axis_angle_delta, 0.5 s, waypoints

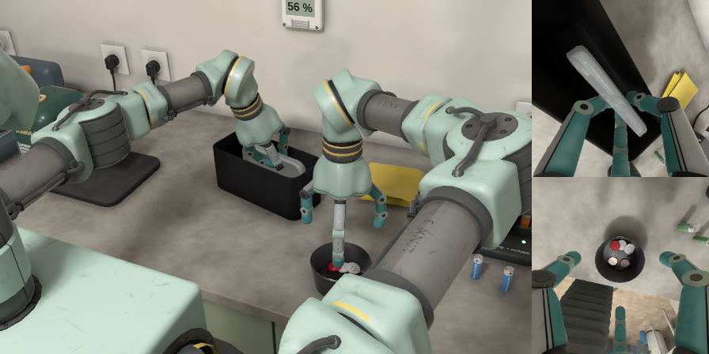R 559 -90 115, 0 -1 -100, -24 -97 1, 121, tips 0 -69 147, 59 35 147, -59 34 147. L 758 124 89, 35 -16 -92, 88 -27 38, 9, tips 0 19 146, 7 -6 146, -9 -5 145. Camera -161 -340 725, 74 39 -55, 44 -90 -6

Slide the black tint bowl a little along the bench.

right position: 0.0 0.0 0.0; gripper: 12.2; thumb: 0.0 0.0 0.0; index: 0.0 0.0 0.0; middle: 0.0 0.0 0.0
left position: -0.1 0.1 0.0; gripper: 3.5; thumb: 0.0 0.7 0.1; index: 1.5 -0.7 0.1; middle: -1.4 -0.8 0.1
